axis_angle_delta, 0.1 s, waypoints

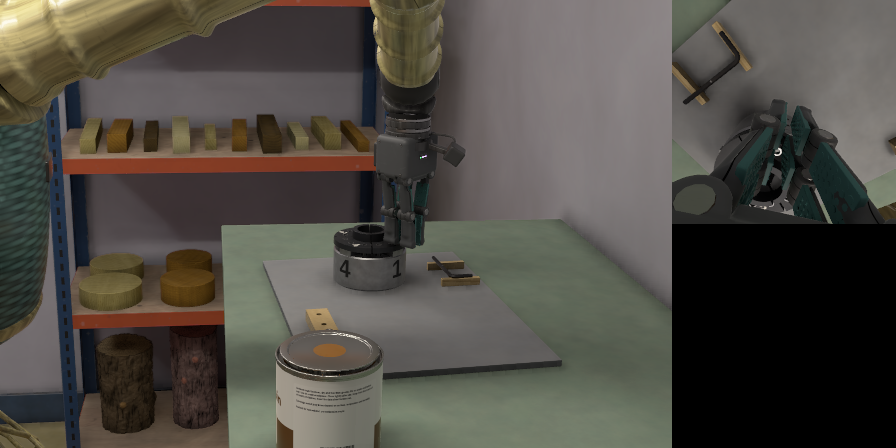R 691 24 98, 0 0 -100, -79 -61 -1, 8. Base. Camera 300 -1291 517, 21 94 -29, 98 -21 2

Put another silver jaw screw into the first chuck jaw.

position: -1.3 -0.3 0.0; rotation: 0.00 0.00 -1.00 35.8; gripper: 0.7
base: 0.1 0.0 0.0
